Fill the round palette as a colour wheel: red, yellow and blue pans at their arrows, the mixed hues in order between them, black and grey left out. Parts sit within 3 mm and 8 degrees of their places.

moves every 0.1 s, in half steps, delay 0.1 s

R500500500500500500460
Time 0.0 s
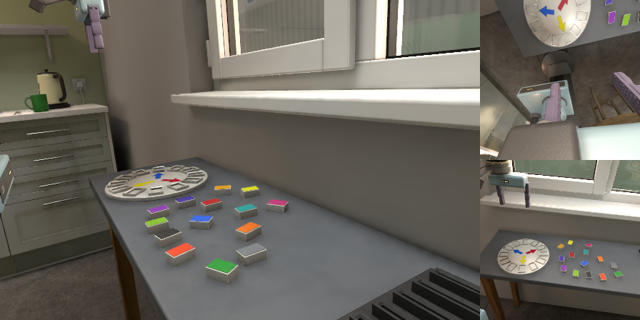C513 R426478437501600500550499414072e353395421

R502502499
R505508496
R518520490
R532536483
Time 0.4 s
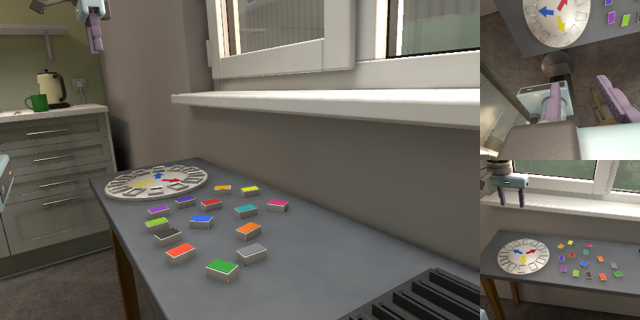C513 R428480436501600500550499414037e355395421

R547554476
R559570467500502500500
R564574463
R565578463
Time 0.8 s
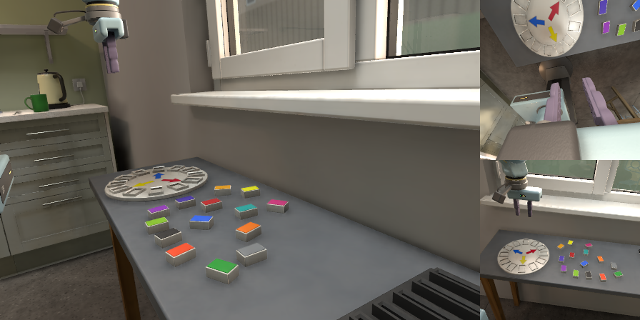C513 R439494429500600500550500413032e371400422

R565578463
R565578463
R565578463500502500500
R566578465
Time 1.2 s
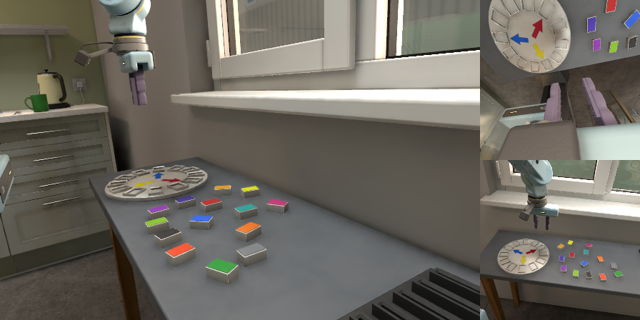C513 R454511421500600500549500413032e390409420

R568576464499502498500
R567578462
R565576463
R565578463
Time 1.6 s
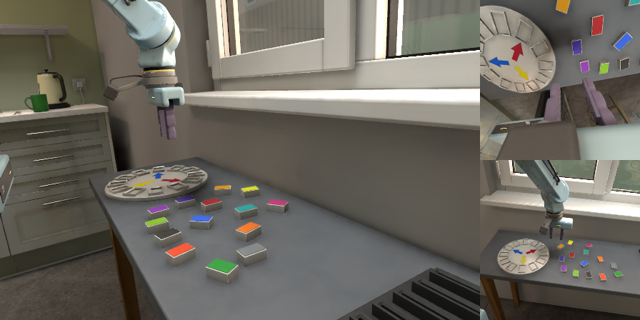C513 R468528413500600500549499413032e407423416

R566578465500502500500
R568578464
R559568467
R544552474
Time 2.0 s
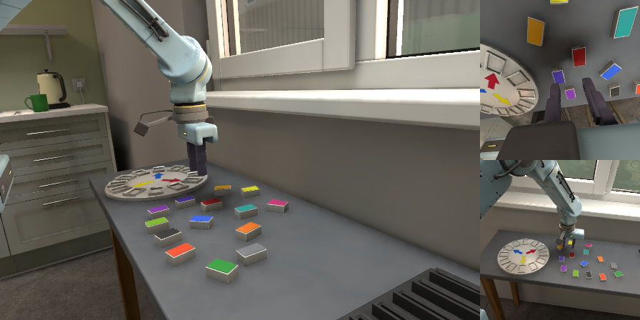C513 R482544405500600500548500412032e421440411

R529532486
R514516493
R505504496
hold
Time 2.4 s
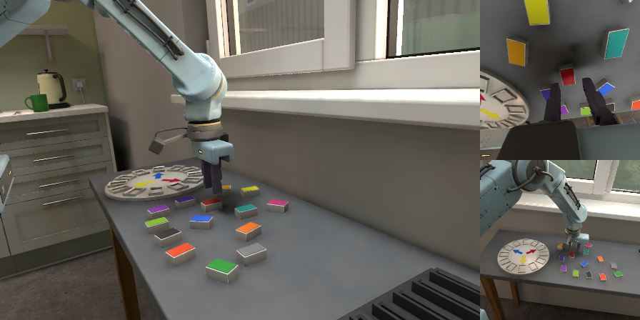C513 R486549403500600499548500412032e424445410

hold
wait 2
R496510501500502500500
R494520502
R494524500
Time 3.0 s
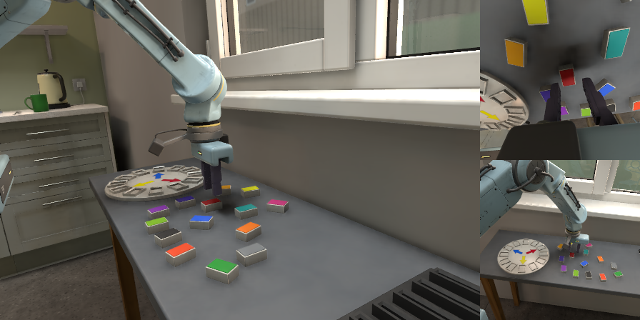C513 R485551403500600499547499412032e424446410

R496520499
R496520499
R500520500
R501516497
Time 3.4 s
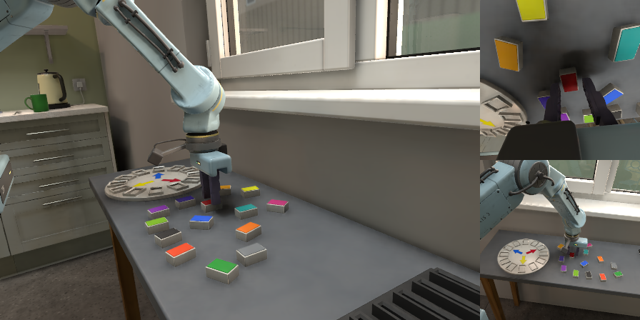C513 R485555403500600499547499412032e426448410

R501508497
hold
hold
R500500500500500500489
hold
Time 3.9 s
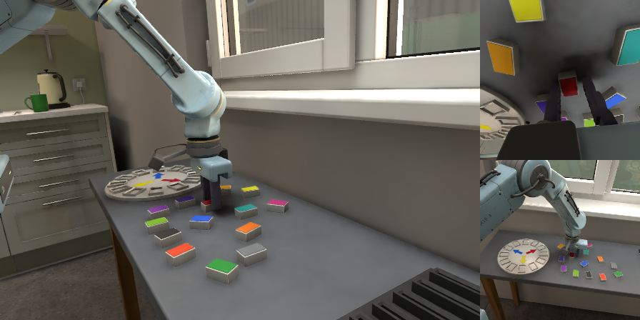C513 R485557403500600499547499412032e426449409

hold
hold
R500496500
R500482500500500500496
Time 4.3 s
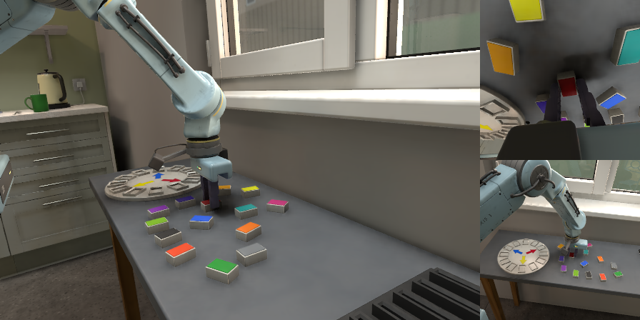C513 R485556403500600500547499412023e426449409

R500464500500502500500
R498456507500504500500
R496458514500508500500
R491468530500518500500
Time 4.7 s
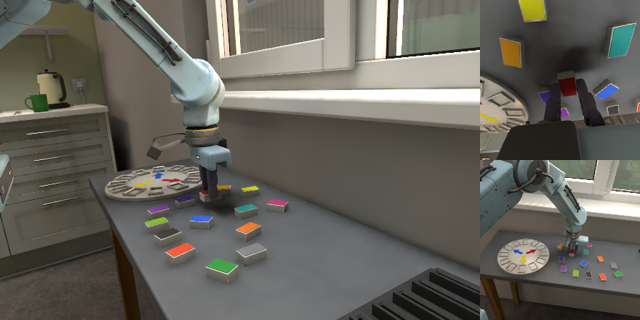C513 R484549404500600500545499411023e423443411

R486478545500528500500
R482490557500532500500
R480498560500536500500
R480500560498536501500
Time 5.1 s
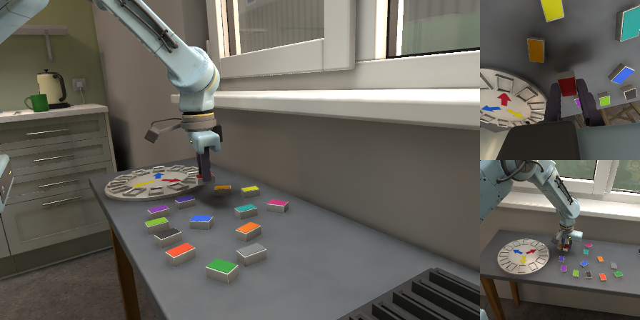C513 R481545414501600500526500403023e420439420

R481500562498536501500
R481502562500536500500
R480504560501536502500
R481506562501536502500
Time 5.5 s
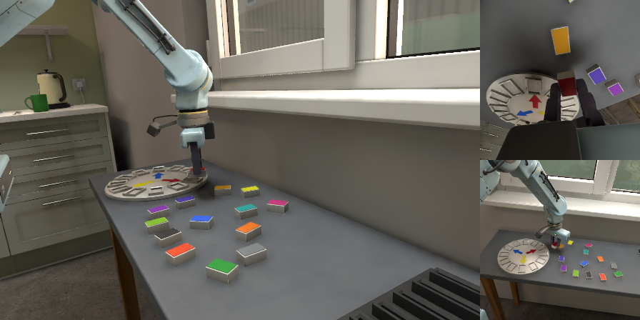C513 R477546427500600499498499400023e418438431

R480508560500534500500
R483508550500530500500
R486508541500524500500
R492508526500516500500
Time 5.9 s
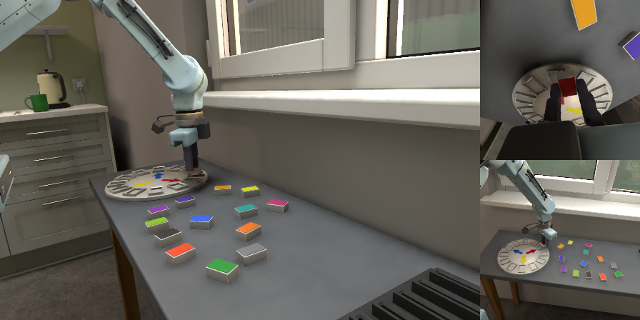C513 R473547439500600500474500403023e416438441

R496504514500508500500
hold
hold
hold
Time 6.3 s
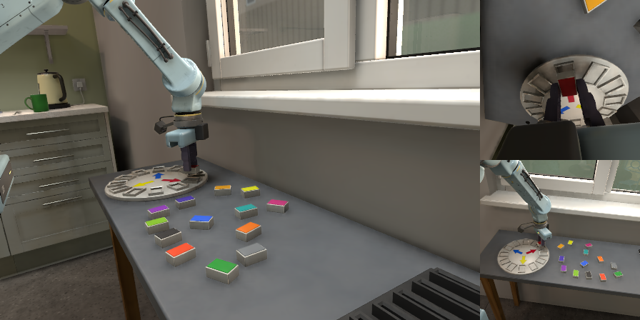C513 R472548442500600500469500405023e416438442

hold
hold
R500510500
R499520503499500498500
R499522503
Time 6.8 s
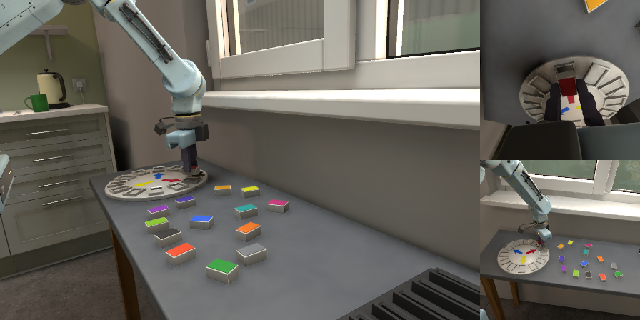C513 R473550442500600500469500405023e417439443

R498518501
R500514500
R502510499
R500506500
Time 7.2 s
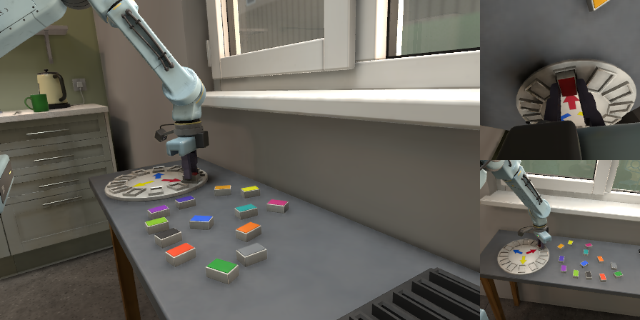C513 R472553442501600499469500405023e418441443

R500504500
R500502500
hold
hold
R500502500500500500510
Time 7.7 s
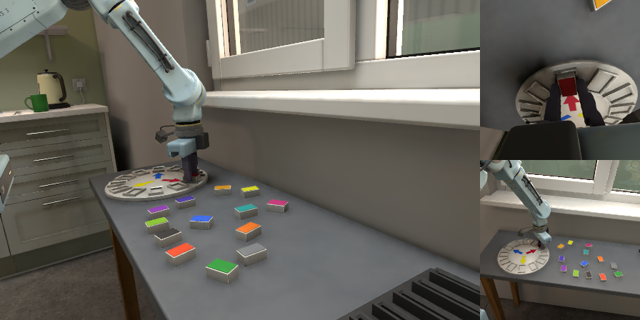C513 R472554442501600500469500405023e418441443

R500502500500500500509
hold
hold
R501492502
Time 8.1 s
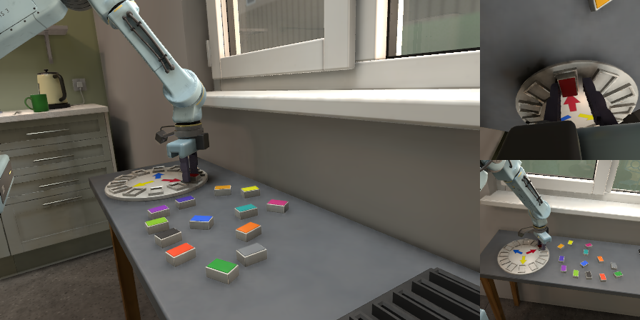C513 R472554442501600500469500405032e418441443

R501480504
R504472501499498498500
R511470494499496498500
R522474484499488498500
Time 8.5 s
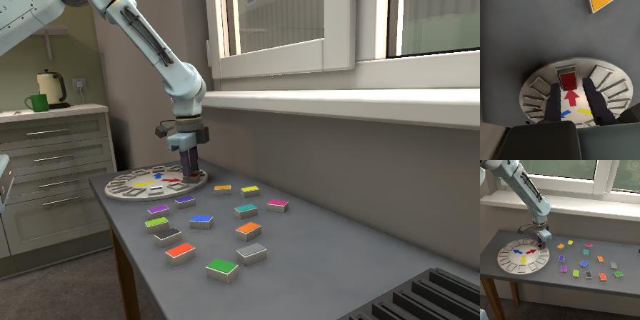C513 R473549442502600499470500405032e417439443

R539482472499476496500
R552490461501470496500
R559498456500466494500
R561502456500464494500
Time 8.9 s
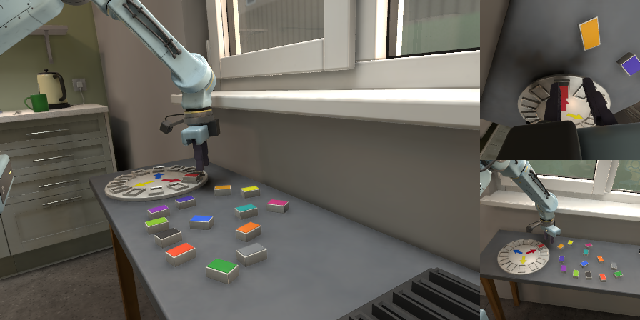C513 R484546434505600499490500400032e420441435

R562504458499462492500
R559510456502464493500
R559514456502466493500
R556516460502468493500
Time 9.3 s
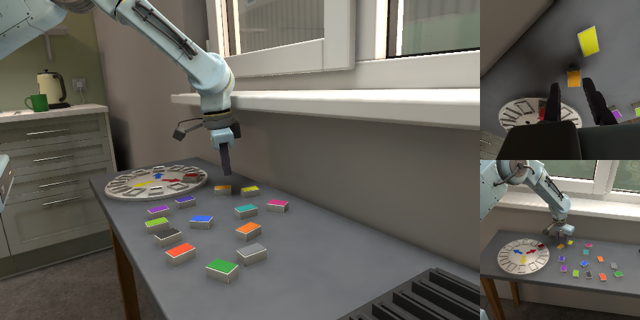C513 R497548425510600502518500402032e426449425

R548516467502472493500
R501502502500500500500
hold
hold
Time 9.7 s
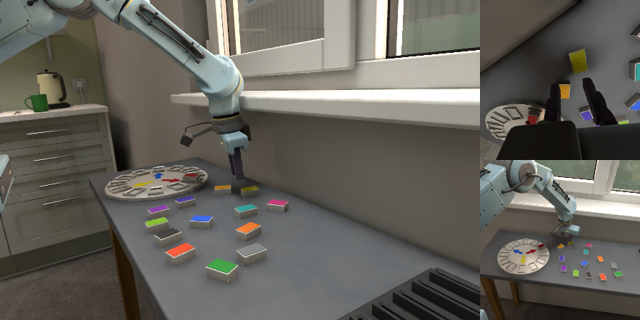C513 R499549423510599502523500403032e427451422

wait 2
R502500499501500497500
R505502496502498493500
R509504490503494484500
R514506485506490475500
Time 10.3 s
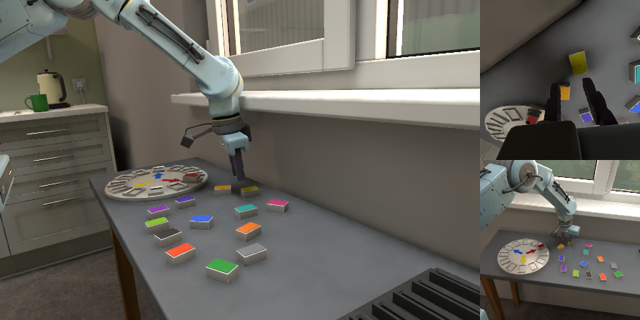C513 R500549422514599503525500403032e427450421

R515506482507490472500
R514506485507490477500
R510504492505492484500
R505502496
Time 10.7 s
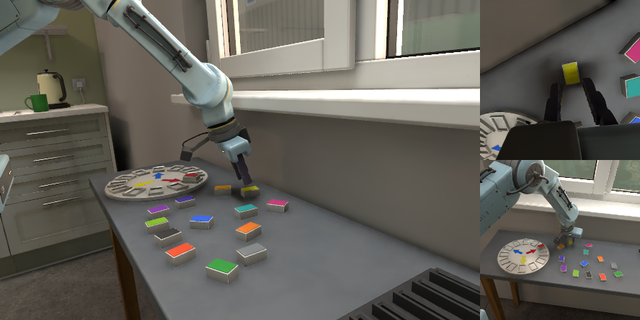C513 R503550419531595510532499405032e426448412

hold
hold
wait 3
R499508498499500498500
R499518496
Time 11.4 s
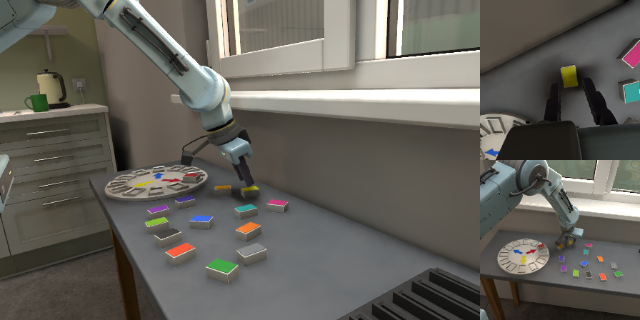C513 R503551419533594510533499405032e426449411

R499522498502500499500
R501520497
R501514497
R501508497
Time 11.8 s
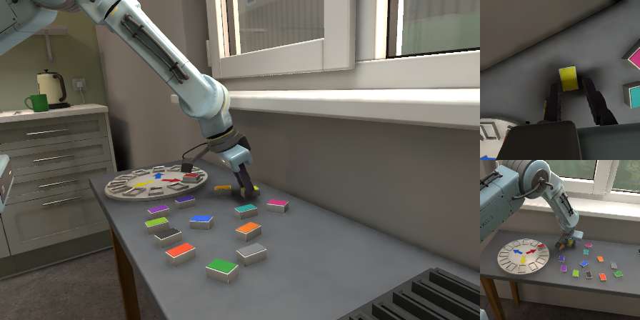C513 R503555418533594511533499405032e427451410

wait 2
R500500500
hold
R500502500500500500489
hold
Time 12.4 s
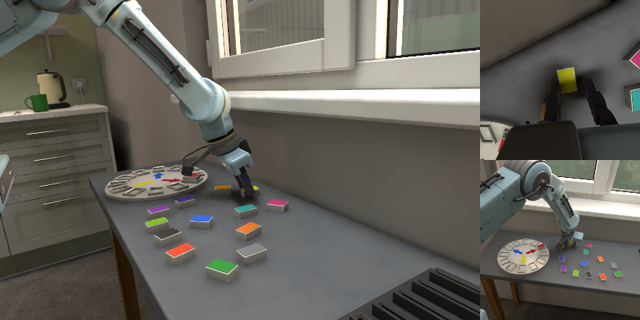C513 R503556418533594511533499405032e427452410

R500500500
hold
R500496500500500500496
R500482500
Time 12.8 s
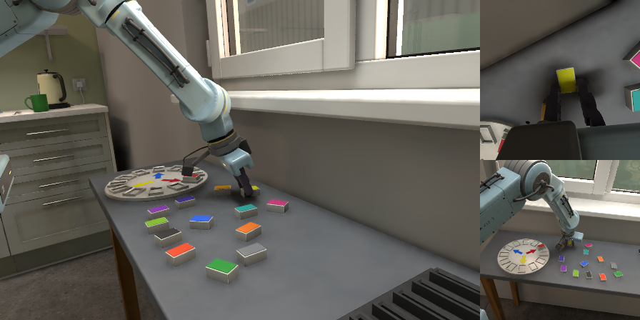C513 R503556418533594511533499405023e427452410

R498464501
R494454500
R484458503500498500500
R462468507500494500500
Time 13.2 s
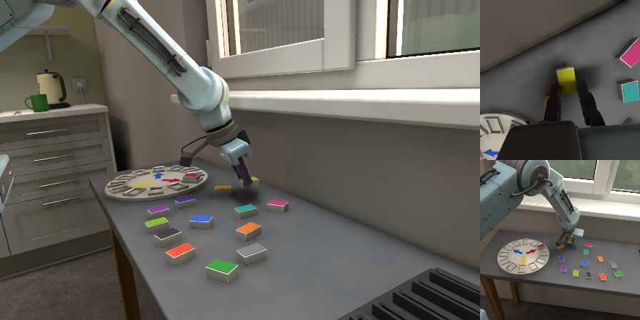C513 R502548418534594511533499405024e424445410

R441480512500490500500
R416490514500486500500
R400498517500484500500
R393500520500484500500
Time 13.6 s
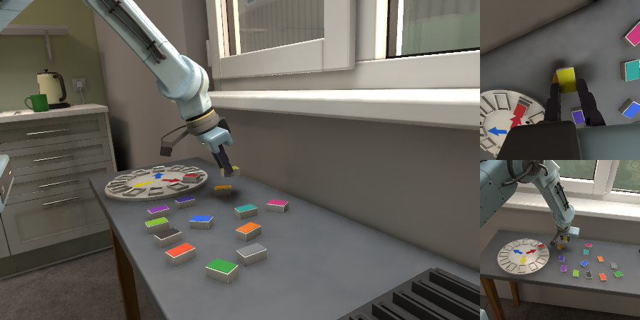C513 R488545421533593513540499409023e416434407

R391500521501484502500
R391500521501482502500
R390502519500482500500
R388502519500484500500
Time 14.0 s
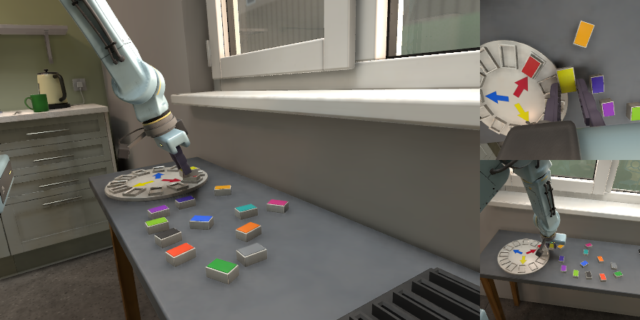C513 R464545425531594518552499414023e408426403

R393504520501484502500
R392506518499482503500
R395508519498482501500
R410510516500486500500
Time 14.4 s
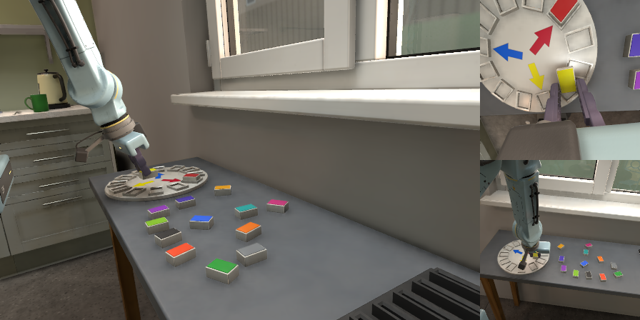C513 R440546429528594521562499422023e403421403

R436510511501492502500
R464508506501494502500
R482504504
hold
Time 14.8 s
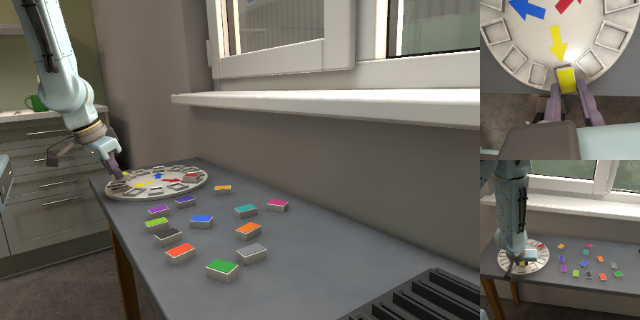C513 R428547432526594523567499426023e403421403

hold
hold
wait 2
R498510501
R498520501
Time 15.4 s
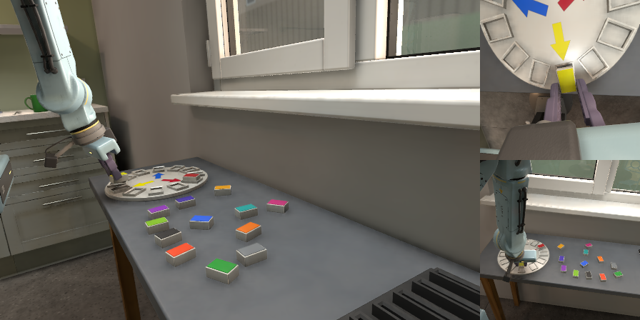C513 R428548432526594523567499426023e404422403

R499522503
R501518502
R500514500
R499510498
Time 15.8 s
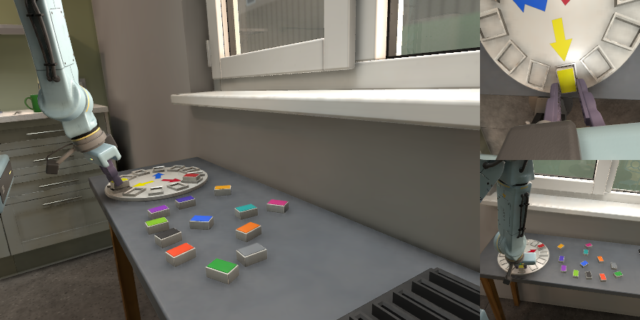C513 R428552432526594523567499426023e408425403

R499506498
R500506500
hold
hold
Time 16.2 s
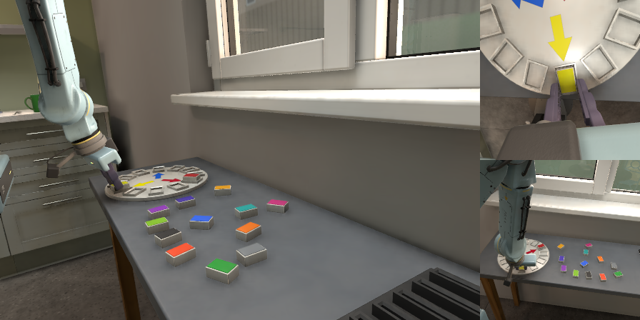C513 R428553432526594523567499426023e409426403

R500502500500500500521
hold
hold
hold
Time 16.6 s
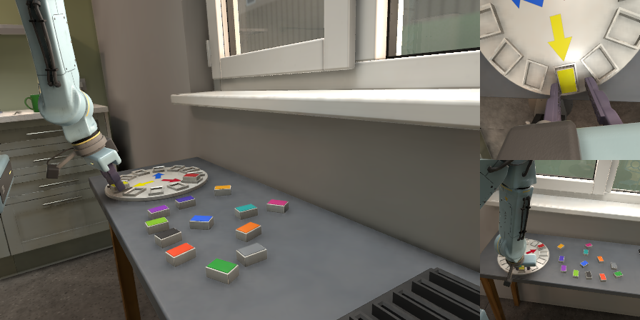C513 R428554432526594523567499426044e409426403

hold
hold
R501490502
R499476503
R498466501
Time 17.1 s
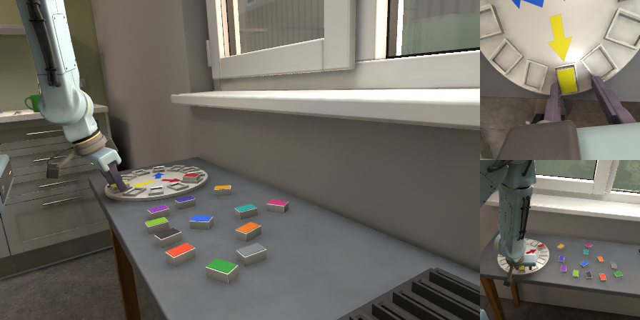C513 R428552432526594523567499426044e407424403

R504468494498498501500
R518476483497494503500
R532488470496490506500
R551496453494484506500
